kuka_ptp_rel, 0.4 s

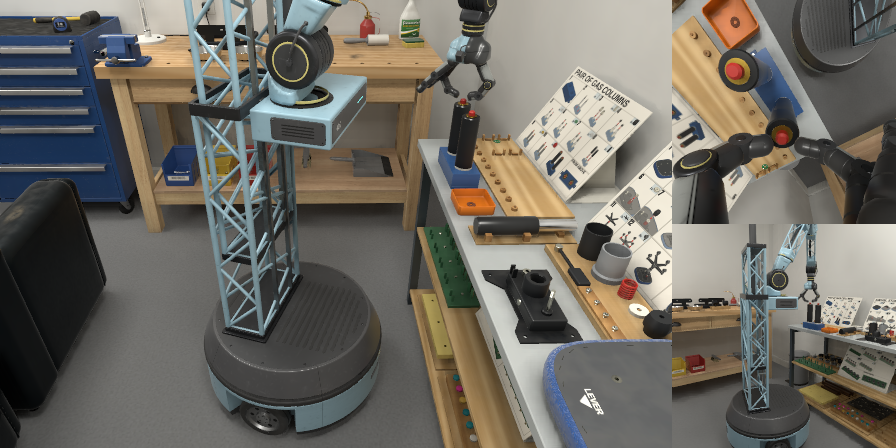R joints 0 23 46 127 -27 39 -100, 446 309 986, 0 0 -100, -96 28 0, 24, tips 0 -25 158, 30 124 157, 0 23 160, -30 123 158. Torso joints 509. Base. Camera 493 -1124 1450, -24 80 -55, 96 29 1

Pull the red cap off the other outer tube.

PTP_REL {A1 6.28, A2 -2.98, A3 2.41, A4 0.63, A5 3.37, A6 1.51, A7 -6.45}
GRIP(27.5)
SET_index({index_x 0.0, index_y 0.9, index_z -1.4})
SET_ring({ring_x 0.0, ring_y 0.4, ring_z -1.2})
